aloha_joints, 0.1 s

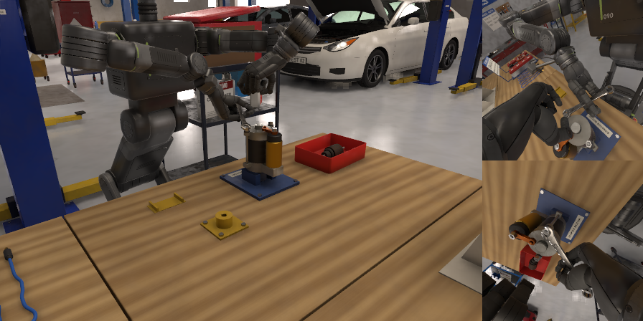R joints 99 31 -107 123 -116 39 39, 399 72 1024, 38 91 -19, -8 -17 -98, 0, tips 16 44 123, 24 54 125, 6 52 125, -10 42 60, -22 40 54. L joints 92 19 -79 65 127 -96 -62, 455 40 1078, -21 6 -98, 47 88 -4, 14, tips 17 -26 106, 17 -67 107, 6 -43 75, -10 -40 66, -21 -39 60. Torso joints 323. Base. Camera 1147 -740 1312, -64 66 -39, 72 69 -2
[1.600, 0.333, -1.381, 1.130, 2.216, -1.677, -1.088, 0.14, 0.017, -0.026, 0.106, 0.017, -0.067, 0.107, 0.006, -0.043, 0.075, -0.010, -0.040, 0.066, -0.021, -0.039, 0.060, 1.733, 0.535, -1.861, 2.148, -2.032, 0.680, 0.681, 0.00, 0.016, 0.044, 0.123, 0.024, 0.054, 0.125, 0.006, 0.052, 0.125, -0.010, 0.042, 0.060, -0.022, 0.040, 0.054, 0.323, 0.000, 0.000, 0.000]

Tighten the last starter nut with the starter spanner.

[1.579, 0.271, -1.403, 1.110, 2.220, -1.664, -1.102, 0.14, 0.017, -0.026, 0.106, 0.017, -0.067, 0.107, 0.007, -0.043, 0.074, -0.010, -0.040, 0.066, -0.021, -0.040, 0.059, 1.733, 0.534, -1.862, 2.148, -2.032, 0.681, 0.681, 0.01, 0.016, 0.045, 0.123, 0.023, 0.052, 0.124, 0.006, 0.051, 0.124, -0.010, 0.042, 0.061, -0.022, 0.040, 0.054, 0.324, 0.000, 0.000, 0.000]
